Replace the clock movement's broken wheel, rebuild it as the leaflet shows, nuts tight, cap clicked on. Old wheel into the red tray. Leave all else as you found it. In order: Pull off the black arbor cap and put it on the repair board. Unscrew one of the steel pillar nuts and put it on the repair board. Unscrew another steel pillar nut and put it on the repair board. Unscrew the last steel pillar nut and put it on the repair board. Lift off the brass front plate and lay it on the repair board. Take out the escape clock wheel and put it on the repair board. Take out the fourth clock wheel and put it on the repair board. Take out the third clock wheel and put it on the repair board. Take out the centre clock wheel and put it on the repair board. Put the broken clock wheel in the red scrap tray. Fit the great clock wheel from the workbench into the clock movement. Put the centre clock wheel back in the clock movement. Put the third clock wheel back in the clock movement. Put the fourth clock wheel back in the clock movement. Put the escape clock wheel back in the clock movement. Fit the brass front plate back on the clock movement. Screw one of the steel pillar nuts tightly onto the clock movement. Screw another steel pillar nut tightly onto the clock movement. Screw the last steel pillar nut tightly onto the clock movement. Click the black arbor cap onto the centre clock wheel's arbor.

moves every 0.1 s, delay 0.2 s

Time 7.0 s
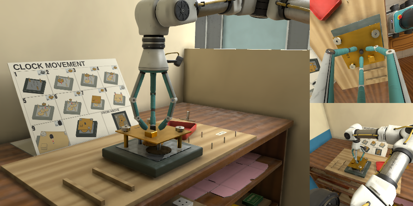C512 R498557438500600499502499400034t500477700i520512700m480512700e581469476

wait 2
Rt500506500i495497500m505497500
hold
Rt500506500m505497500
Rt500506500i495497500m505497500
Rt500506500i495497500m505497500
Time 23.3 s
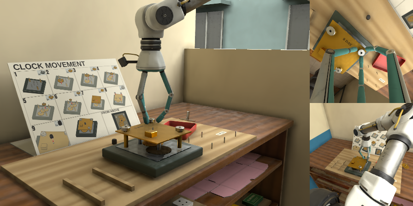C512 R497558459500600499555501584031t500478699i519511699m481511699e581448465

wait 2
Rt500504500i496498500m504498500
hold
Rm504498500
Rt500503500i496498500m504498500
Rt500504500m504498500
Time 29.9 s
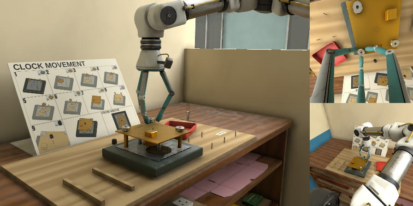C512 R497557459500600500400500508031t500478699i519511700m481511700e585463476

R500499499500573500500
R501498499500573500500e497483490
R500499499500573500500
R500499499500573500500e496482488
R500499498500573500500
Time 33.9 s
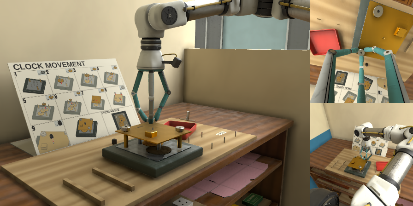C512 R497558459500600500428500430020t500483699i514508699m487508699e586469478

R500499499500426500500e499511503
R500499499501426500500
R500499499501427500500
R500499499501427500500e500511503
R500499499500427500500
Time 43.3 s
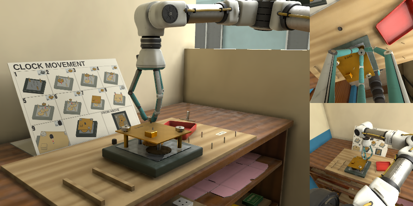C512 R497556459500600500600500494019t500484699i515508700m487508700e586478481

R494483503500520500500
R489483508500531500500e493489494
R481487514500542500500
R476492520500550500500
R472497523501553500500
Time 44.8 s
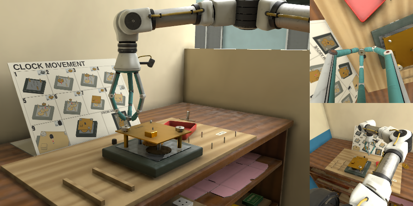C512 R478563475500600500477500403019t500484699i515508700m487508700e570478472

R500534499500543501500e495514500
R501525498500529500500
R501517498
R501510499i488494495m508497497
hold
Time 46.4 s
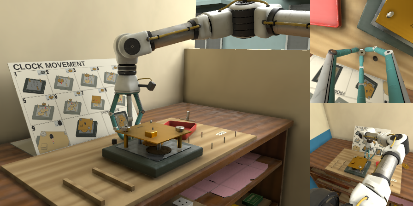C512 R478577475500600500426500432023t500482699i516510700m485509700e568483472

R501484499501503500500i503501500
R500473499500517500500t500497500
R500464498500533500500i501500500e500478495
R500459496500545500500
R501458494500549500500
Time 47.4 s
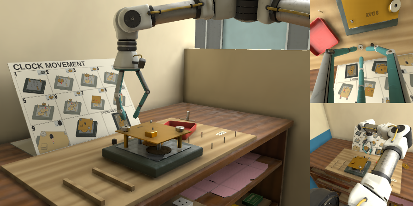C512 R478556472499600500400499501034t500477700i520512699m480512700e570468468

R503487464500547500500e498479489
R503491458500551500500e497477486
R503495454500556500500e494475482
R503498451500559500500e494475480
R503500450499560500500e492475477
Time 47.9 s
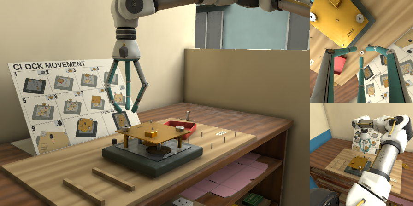C512 R479550459500600500421500561034t500477700i520512699m480512700e569458463

R503503452499558500500
R502507458499553500500
R502513469500544500500
R501518480500533500500
R501519490500521500500e492501493
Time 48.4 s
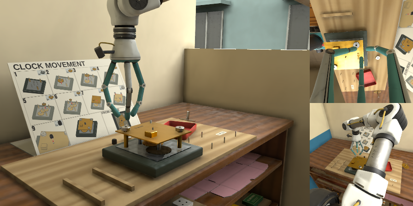C512 R480551440500600500489500599034t500477700i520512699m480512700e566449454

R501517495e494504497
R500510498
hold
R500501499
hold
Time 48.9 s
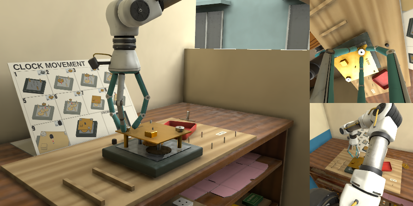C512 R480558437500600500513500599034t500477700i520512699m480512700e564449452

hold
hold
Rt500505500i496498500m505497500
hold
Rt500505500i496497500
Rt500505500i496497500m505497500
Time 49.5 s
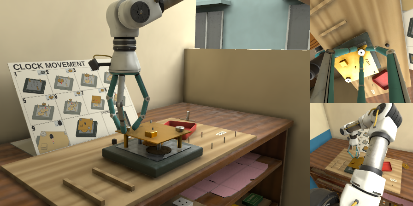C512 R480558437500600500513500599027t500481700i517510699m483510700e564449452

Rt500505500i496497500m505497500
Rt500501500i499500500
Rt500504498i494497498m506497497
Rt500511496i487492495m513492494
Rt500515494i481489492m518489492
Rt500512496i485492494m514491494
R500499499500491500500m515491494
R500499499500475500500
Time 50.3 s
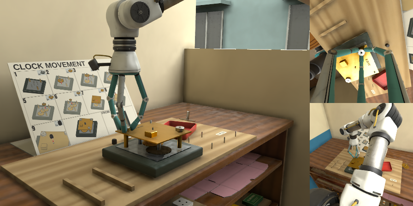C512 R480558437500600500513500599019t500485699i514508699m487508699e564449452

R500499499500456500500i485492494m516490493e502514513
R501499499500441500500t500512496i485491494m517491493
R501499499500432500500i485490494m518491493e502521517
R501499499500428500500t500513496
R500499499500427500500i483489493m519490492e503521515
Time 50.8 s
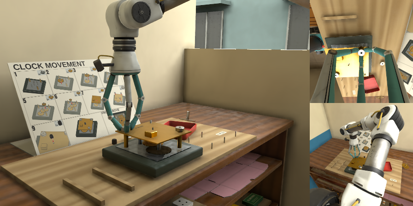C512 R480558437500600500456500590019t500485699i514508699m486508699e565454457

R500499499500427500500t500515495i481489492m521488491
R500499499500426500500t500516495m522488491e502520512
R500499499500426500500i480489492m521488491
R500499499500426500500e500519510
R500499499500426500500
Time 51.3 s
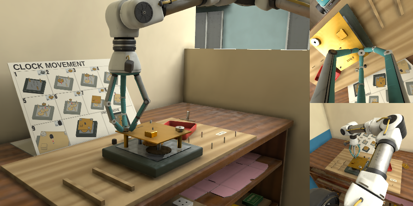C512 R480558437500600500400500508018t500485699i514508699m487508699e566463463

R500499499500426500500e501516508
R500499498500426500500
R500499498500426500500e500515506
R500499498500426500500
R500498498500426500500e501513505
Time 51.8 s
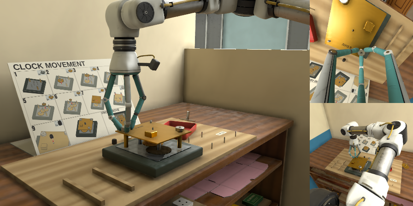C512 R480558437500600500442500418018t500485699i514508699m486508699e566469466

R500499498500426500500
R500499498500426500500e500513504
R500499498500425501500
R500499498500425501500e501511504
R500499498500426500500
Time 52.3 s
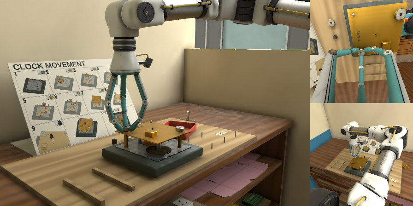C512 R480558437500600500541500409018t500485699i513508699m486507699e566475468

R500499498501426500500
R500499498501426500500e499511502
R500499498500438500500
R501499498500460500500
hold
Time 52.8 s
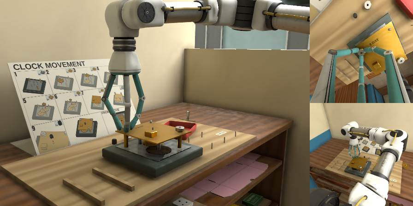C512 R480558437500600500599500487018t500485699i513508699m486508699e566479469

hold
Rm522489491
hold
Rt500512496i485492494m517492493
R501499498500502500500t500504499i495497498m506497498
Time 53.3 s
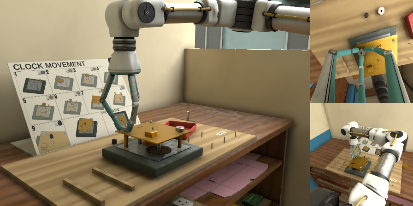C512 R480558437500600500600500504018t500485699i514508699m487508699e566480469

R500499498500503500500t500499500i500501500m499500500
R500499499500505500500t500499500i501501500
R500499499500507500500t500498500i501501500m498501500
R500499499500517500500t500498500i501501500m498501500
R501499499500530500500t500497500i502502500m497501500e500495499
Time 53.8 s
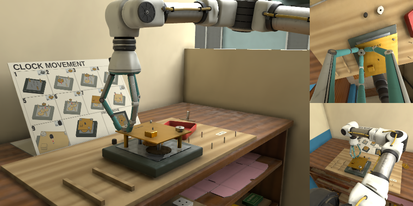C512 R480558437500600500600500499023t500482699i516509699m485509699e566480469

R501499499500547500500
R500499499500560500500i501501500m498501500
R500499498500568500500t500499500i501500500e499491497
R500500499500572500500t500499500i501500500m499501500
R500499499500573500500e499488496
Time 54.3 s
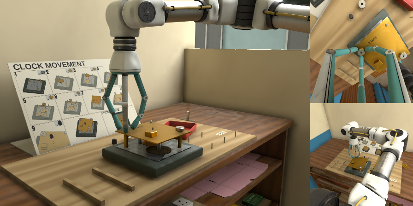C512 R480558437500600499580500440029t500479699i518510699m482510699e566477469

R500499498500573500500
R500499499500573500500e498488495
R500500498500573499500
R500499498500573499500e498488494
R500499499500573500500
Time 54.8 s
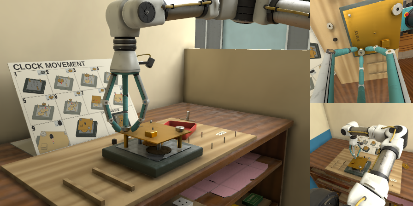C512 R480558437500600500491500400030t500479699i519511699m481511700e566472467

R500499499500573500500
R501499499500573500500e499485494
R501500499500574500500
R500499498500574500500e497482490
R500499498500573500500
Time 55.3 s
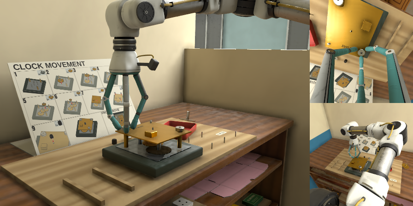C512 R480558437500600500410500457030t500479699i519511699m481511700e566466465

R500499499500573500500e498482489
R500500499500573500500
R500499499500573500500e497483488
R500499498500573500500
R500499499500573500500e497481485
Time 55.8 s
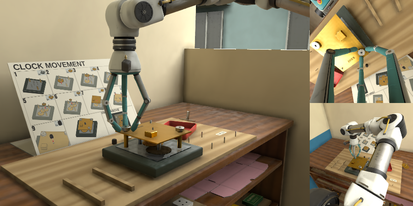C512 R480558437500600500416500555030t500479699i519511699m481511700e565459460

R500499499500573500500
R500499498500573500500e495480481
R500499498500573500500
R500499499500569500500e495481479
R500499499501550500500
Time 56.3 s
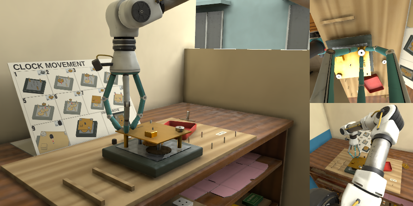C512 R480558437500600500504500600030t500479699i519511699m481511700e564451454

R500499499501528500500
hold
R501499499500503500500
hold
hold
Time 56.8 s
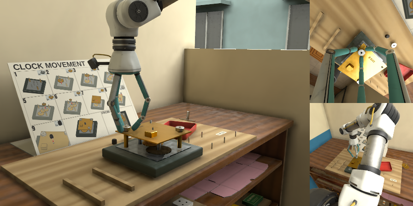C512 R480558437500600500546500589030t500479699i519511699m481511700e563447449

Rt500504500i496498500m504497500
hold
Rt500504500i496498500m504498500
Rt500504500i496498500m505498500
Rt500499500i496498500m505498500
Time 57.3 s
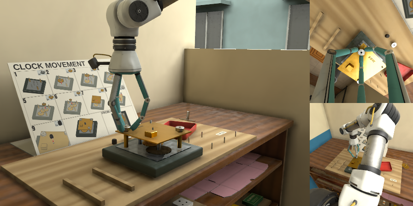C512 R480557437500600500546500589022t500483699i515509700m485508700e563447449

R500500499t500501499i498499499m502499499
Rt500505498i493496497m507496497
Rt500508498i491495496m509495496
R500500498500491500500
R500499498500475500500
R500499499500456500500t500505499m509496497
R500499499500439500500e504520520
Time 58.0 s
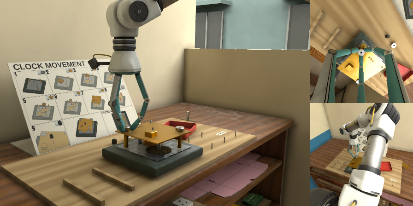C512 R480558437500600500538500592020t500484699i514509699m485507699e563448450

R500499499500429500500m510497497
R500499499500423500500e502522518
R500500498500421500500
R500499498500421500500i493494497m510498497e503522516
R500499498500421500500
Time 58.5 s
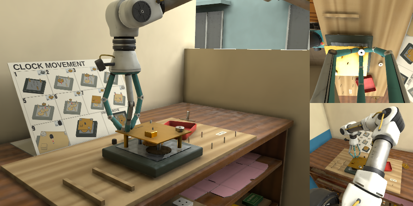C512 R480558437500600500447500585020t500484699i514509699m486507699e565456458

R500499498500421500500e503522514
R500500498500421500500
R500499498500421500500e501519510
R500500498500421500500m510499497
R500499498500421500500e500518508
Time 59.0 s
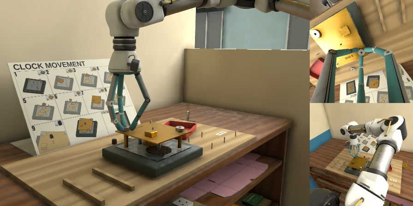C512 R480558437500600500400500490020t500484699i514509699m486507699e566464464

R500500498500420500500
R500499498500420500500e500515506
R500499498500421500500
R501499498500421500500e501513505
R501500498500421500500
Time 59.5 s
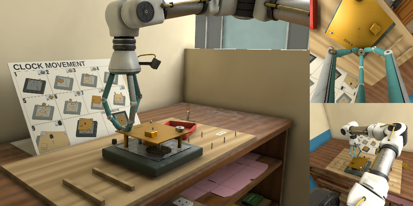C512 R480557437500600500465500406020t500484699i514508699m486508699e566471467

R501499499500421500500t500506498i493495498m510499497e501514505
R501499498501421500500
R501499499501421500500e499512503
R501499498501420500500
R501499499500420500500e500512503
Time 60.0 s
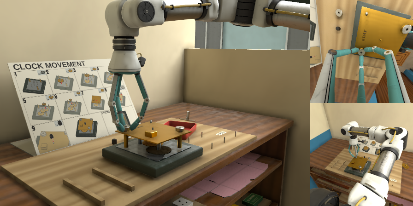C512 R480557437500600500568500427020t500484699i514508699m486508699e566476469

R501500499500434500500
R500500499500458500500i491495497
hold
hold
R501499499500498500500
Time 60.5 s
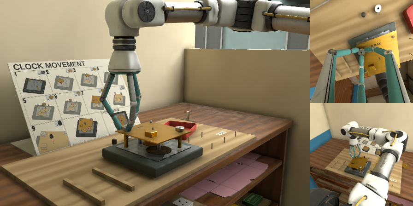C512 R480557437500600500600500498020t500484699i514509699m487508699e566480469

hold
hold
R500500499500501500500t500504499i494496498m507499498
R500500499500503500500t500501499i498499499m502500499
R500500499500505500500t500499500i501500500m499500500
R501499499500508500500t500499500i501501500m499501500
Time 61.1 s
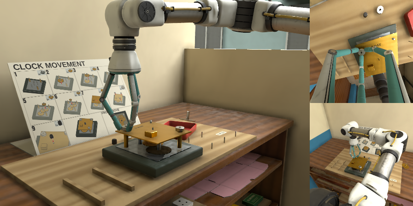C512 R480557437500600500600500500020t500484699i514509699m486508699e566480469

R501499499500518500500t500498500i502501500m499501500
R500499499500530500500t500498500m498501500e500496499
R500499499500548500500t500497500i502501500m498501500
R500499499500563500500t500498500m498501500e499490497
R500499498500573500500i502501500m498501500
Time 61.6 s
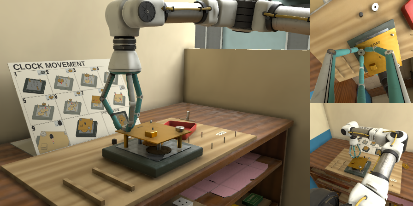C512 R480558437500600500597500476025t500481699i517510699m484510699e566479469

R500499498500578500500e499488496
R500500498500579500500
R500499499500579500500t500499500m499500500e499486495
R500499499500579500500
R500499499500579499500e497486493
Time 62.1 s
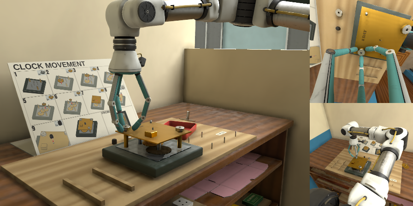C512 R480557437500600500530500405030t500479699i519511699m482511699e566474468

R500499498500579499500
R500500498500579500500e498486493
R500499498500579500500
R501499499500580500500e499484492
R500499499500580500500
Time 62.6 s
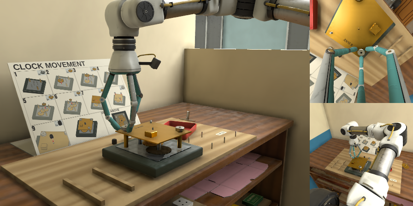C512 R480558437500600500428500430031t500478699i519511699m481511699e566468465

R500500499500579500500e497483490
R500500498500579500500
R501499499500579500500e499480488
R500499499500579500500
R500499499500579500500e498479485
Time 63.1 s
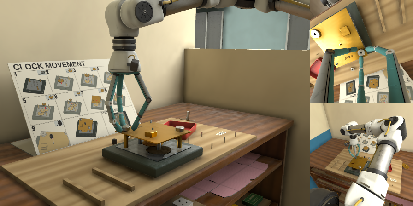C512 R480558437500600500406500534031t500478699i519511699m481511699e565461462

R500499498500579500500
R500499499500579500500e495480482
R501499499500579500500
R500499499500575500500e495479478
R500498499501555500500
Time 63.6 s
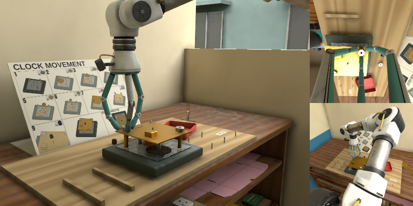C512 R480558437500600500488500599031t500478699i519511699m481511699e564452455

R500499499501531500500
hold
hold
hold
hold
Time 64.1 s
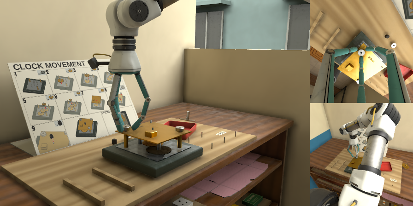C512 R480557437500600500546500589031t500478699i519511699m481511699e563447450

Rt500503500i496498500m504498500
hold
Rt500503500i496498500m504498500
Rt500503501i496498500m504498500
Rt500503501i496497500m504498500
Rt500504500i500499500m499500500
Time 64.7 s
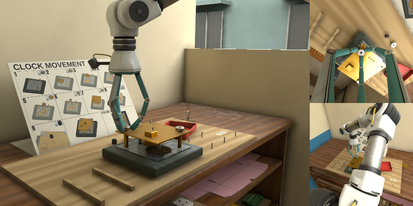C512 R480558437500600500546500589023t500481699i515509699m485509699e563447450

Rt500502499i497498499m503498499
Rt500506498i492495497m509495497
R500499498500491500500i490494496m511494496
R500499498500475500500t500506498
R500499498500457500500t500506498m509495497
R500499498500442500500e503520519
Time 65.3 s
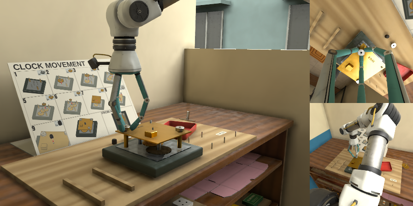C512 R480558437500600500538500592020t500484699i514509699m486508699e564448451

R500499498500433500500
R500499498500429500500e503520517
R501499498500428500500
R501499499500428500500
R501499499500427500500e502522515
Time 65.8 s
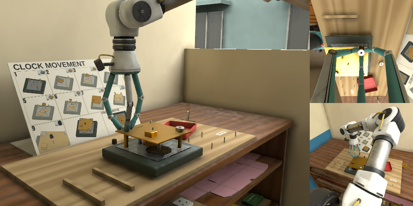C512 R480557437500600500452500588020t500484699i513509699m486508700e565456458

R501499499500427500500
R500499499500427500500e502519511
R500499498500427500500i492493497
R500499499500427500500e500517508
R500499499500427500500
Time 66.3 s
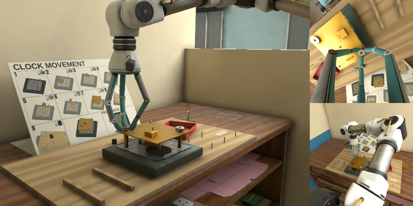C512 R480557437500600500400500505020t500484699i513509699m486508700e566464464

R500499499501427500500e499516506
R500499499501428500500
R501499499501428500500e500516506
R500499499500428500500e499515505
R500499499500427500500
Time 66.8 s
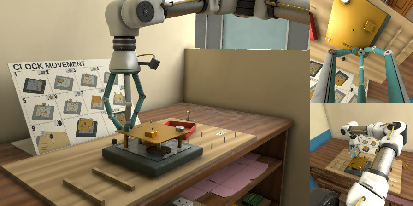C512 R480557437500600500443500418020t500484699i514509699m486508700e566470467

R500499499500427500500e500512504
R500499499500427500500
R500499499500427500500
R500499499500427500500e499513503
R500499499501427500500
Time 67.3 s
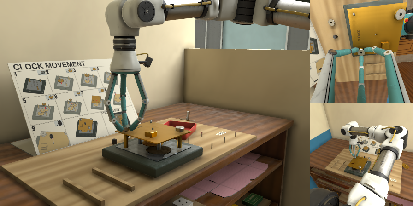C512 R480557437500600499541499409020t500484699i514509699m486508700e566475468

R500499498501427501500e499509502
R500499498500427500500i492493497m510496496
R500499499500439500500
R500499499500461500500
hold
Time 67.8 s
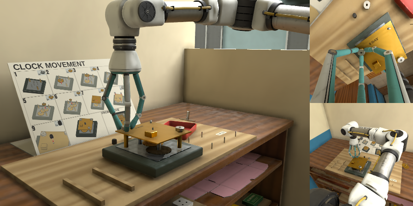C512 R480557437500600500599500485020t500484699i514508699m487508699e566480469

hold
hold
hold
R500499498500501500500t500504499i494495498m507496498
R500499498500503500500t500501499i498498499m502499499
R500499498500504500500t500499500i501500500m499500500
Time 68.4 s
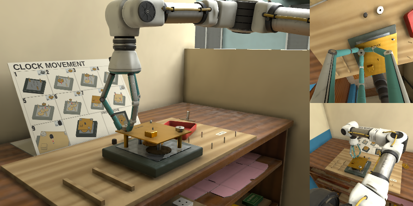C512 R480557437500600500600500501020t500484699i514508699m487509699e566481470

R500499499500508500500t500499500i501501500m499501500e500497499
R500499499500518500500t500498500i501501500m498501500
R500499499500530500500t500497500i502501500m498501500
R500500498500547500500i502501500m497501500e499494498
R500500498500559500500i502501500
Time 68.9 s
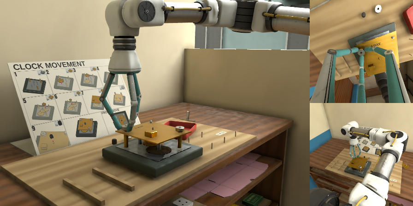C512 R480557437500600500599500488024t500481699i516509700m485510699e566479469

R500499498500568500500t500499500i502501500e499490497
R500499498500571500500m499500500
R500499499500572500500t500499500e499488496
R501500499500573500500m499500500
R500499499500573500500
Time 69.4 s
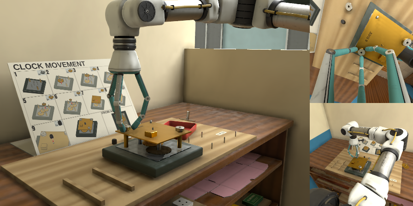C512 R480557437500600500557500418030t500479699i519511700m482511699e566476468

R501499498500573499500e499491496
R500499499500573499500
R500499499500573500500e498487494
R500500499500573500500
R500500499500572500500e500484494
